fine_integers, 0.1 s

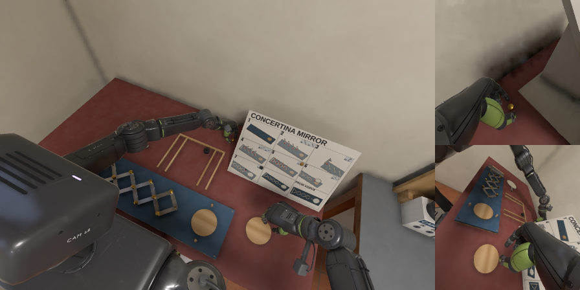R 289 -356 161, 0 0 -100, 33 94 0, 10, tips 15 29 125, 15 64 125, 7 43 74, -10 40 66, -21 39 59. L 654 -97 20, -7 -33 -94, -95 30 -3, 15, tips 15 -26 124, 15 -68 125, 6 -44 74, -10 -40 66, -21 -39 59. Base. Camera 79 -220 838, 52 18 -84, 41 -91 6
28941,-35590,16063,-5323,-30945,-70,959,1505,2929,12453,1526,6447,12547,665,4328,7433,-988,3992,6572,-2139,3932,5948,65378,-9677,1976,16829,-23146,3345,1493,1481,-2589,12412,1487,-6759,12496,592,-4405,7421,-993,-4009,6563,-2146,-3887,5926,0,0,0

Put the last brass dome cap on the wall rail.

28939,-35557,16075,-5324,-30959,-76,982,1497,2883,12434,1518,6490,12532,652,4389,7353,-991,3991,6581,-2083,3861,5891,65380,-9609,1203,16846,-23144,3358,1498,1495,-2583,12411,1447,-6799,12493,579,-4349,7363,-998,-4000,6564,-2103,-3890,5879,-7,-6,0
